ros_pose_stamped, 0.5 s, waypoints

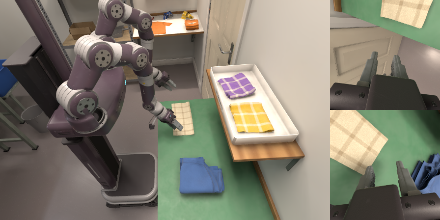R 394 -15 846, 59 -13 -79, 58 -61 53, 45. L 380 316 857, 66 1 -75, -75 0 -66, 30. Base. Camera 371 -630 1653, -4 68 -73, 100 -2 -7
right_pose: {position: {x: 0.3939, y: -0.0153, z: 0.8463}, orientation: {x: 0.860, y: 0.397, z: 0.257, w: 0.192}}
right_gripper: {position: 0.0450}
left_pose: {position: {x: 0.3802, y: 0.3161, z: 0.8574}, orientation: {x: -0.663, y: 0.661, z: -0.244, w: 0.253}}
left_gripper: {position: 0.0299}
base: {forward: 0.0000, left: 0.0000, turn_left: 0.000}

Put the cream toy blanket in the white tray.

right_pose: {position: {x: 0.3954, y: 0.0218, z: 0.8428}, orientation: {x: 0.933, y: 0.258, z: 0.217, w: 0.123}}
right_gripper: {position: 0.0520}
left_pose: {position: {x: 0.3779, y: 0.3295, z: 0.8847}, orientation: {x: -0.672, y: 0.670, z: -0.219, w: 0.228}}
left_gripper: {position: 0.0339}
base: {forward: 0.0000, left: 0.0001, turn_left: 0.000}
